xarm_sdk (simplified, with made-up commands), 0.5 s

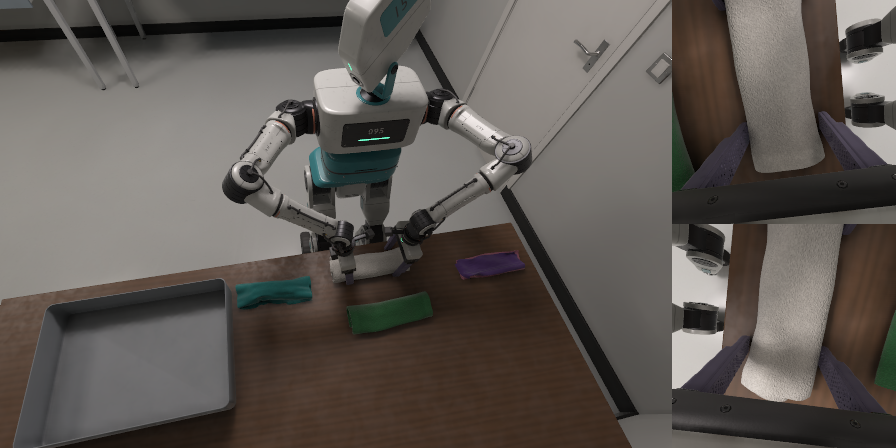R 419 -113 820, 0 14 -99, 100 1 0, 95. L 417 56 819, 0 -14 -99, -100 -1 0, 95. Base. Camera 852 -302 1888, -49 15 -86, 19 98 6
right.set_servo_cartesian([419.1, -112.6, 819.6, 179.9, -8.2, 90.6])
right.set_gripper_position(631)
left.set_servo_cartesian([417.5, 56.3, 819.5, 179.9, -8.2, -89.2])
left.set_gripper_position(630)
base.move(0.0, 0.0, 0.0)

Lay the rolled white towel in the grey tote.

right.set_servo_cartesian([419.0, -112.4, 819.5, 180.0, -8.1, 90.6])
right.set_gripper_position(565)
left.set_servo_cartesian([417.6, 56.3, 819.5, 179.9, -8.1, -89.2])
left.set_gripper_position(564)
base.move(0.1, 0.0, 0.0)
